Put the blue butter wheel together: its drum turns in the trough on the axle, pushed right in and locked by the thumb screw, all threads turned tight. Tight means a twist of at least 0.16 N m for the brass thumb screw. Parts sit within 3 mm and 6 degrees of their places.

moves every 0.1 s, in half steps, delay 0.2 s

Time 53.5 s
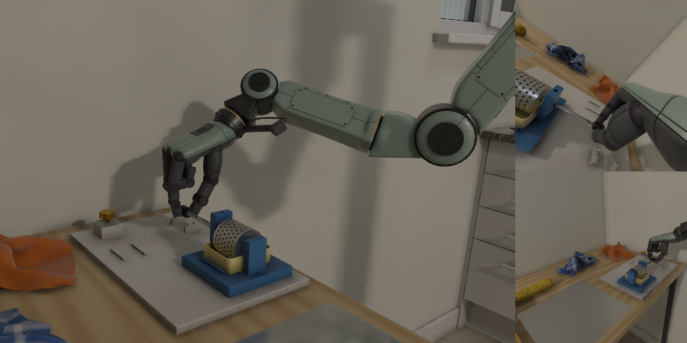C515 R469573466485598486418479447004t519539648i521570650m508553576r486551568e582536471

R503500497
R506500493
R507500491499500498500
R507500491
R507500491
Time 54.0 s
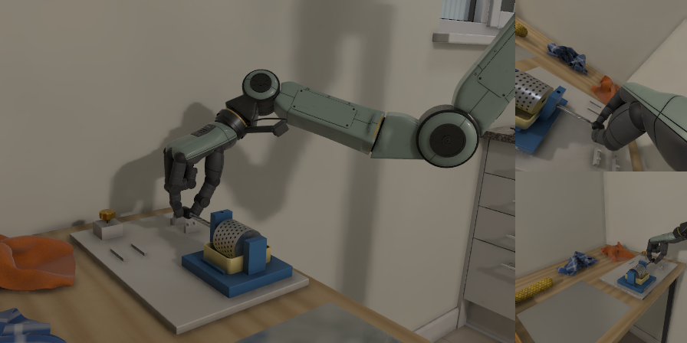C515 R470573464485598486418480447004t519539648i521570650m508553576r486551568e583536471

R509500490
R513500486
R514500483
R517500480
R520500476
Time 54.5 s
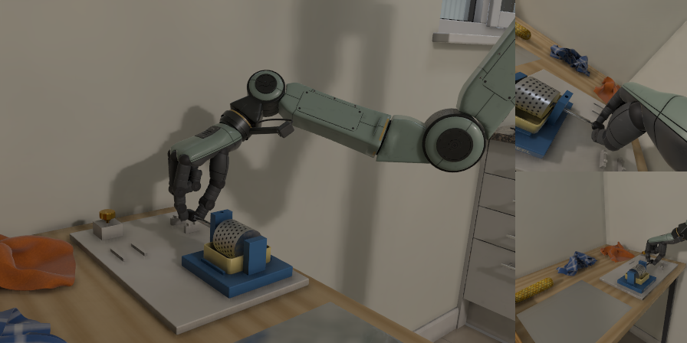C515 R473573461485598486417480447004t519539648i521570650m508553576r486551568e585538469

R521500473
R521498473
R521500473
R519500474
R518502477
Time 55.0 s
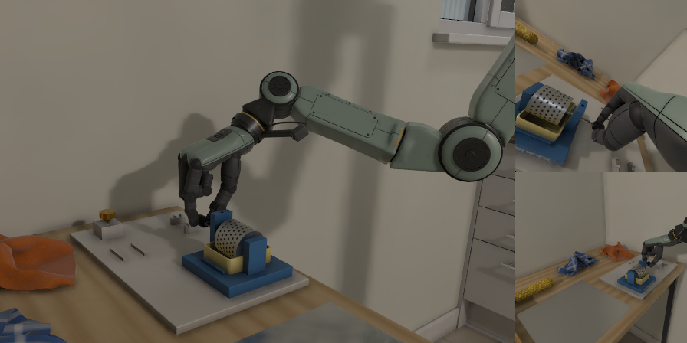C515 R478573454485598486418480447004t519539648i521570650m508553576r486551568e592541466

R516500480
R513500486
R509502490
hold
hold
